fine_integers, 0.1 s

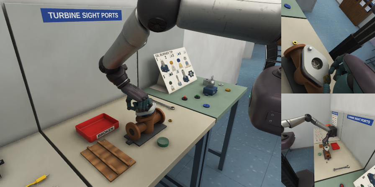R 543 43 132, 1 0 -100, -90 -43 0, 14, tips 17 26 107, 17 68 108, 7 43 74, -10 40 66, -22 39 60. Base. Camera 121 543 505, 58 -71 -40, -78 -63 -1
54322,4347,13196,-26570,16724,-80,1415,1706,2632,10677,1716,6752,10775,667,4343,7420,-1006,4041,6611,-2160,3869,5992,0,0,0

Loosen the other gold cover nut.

54346,4245,13123,-26571,16725,-79,951,1806,3032,10677,1816,6252,10775,668,4344,7431,-1010,4046,6613,-2134,3865,5998,5,7,4
